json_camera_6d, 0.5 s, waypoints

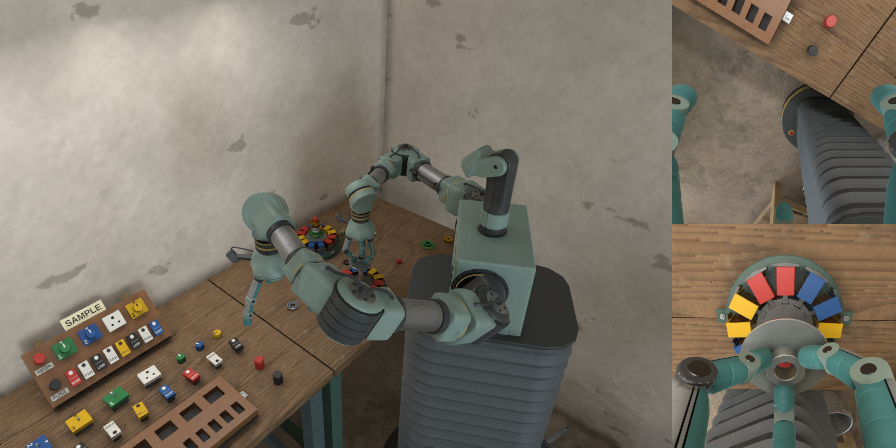R 79 108 1660, 2 84 55, 95 -19 24, 26, tips 0 -19 146, 19 11 146, -19 11 146. L -135 173 1159, 2 83 55, -29 -52 80, 142, tips 0 82 147, 71 -41 147, -71 -41 147. Base. Camera 1159, -2 -84 -55
{"right": {"position": [0.079, 0.108, 1.660], "rotation": [-0.307, -0.517, 0.799, 0.952, -0.187, 0.244], "gripper": 0.026, "thumb": [0.000, -0.019, 0.146], "index": [0.019, 0.011, 0.146], "middle": [-0.019, 0.011, 0.146]}, "left": {"position": [-0.135, 0.173, 1.159], "rotation": [-0.955, 0.182, -0.233, -0.295, -0.523, 0.800], "gripper": 0.142, "thumb": [0.000, 0.082, 0.147], "index": [0.071, -0.041, 0.147], "middle": [-0.071, -0.041, 0.147]}, "base": [0.000, 0.000, 0.000]}

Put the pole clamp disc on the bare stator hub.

{"right": {"position": [0.080, 0.137, 1.679], "rotation": [-0.306, -0.519, 0.798, 0.952, -0.185, 0.244], "gripper": 0.011, "thumb": [0.000, -0.009, 0.141], "index": [0.006, 0.003, 0.140], "middle": [-0.005, 0.003, 0.140]}, "left": {"position": [-0.135, 0.174, 1.158], "rotation": [-0.958, 0.177, -0.226, -0.287, -0.525, 0.801], "gripper": 0.142, "thumb": [0.000, 0.082, 0.147], "index": [0.071, -0.041, 0.147], "middle": [-0.071, -0.041, 0.147]}, "base": [0.000, 0.000, -0.001]}
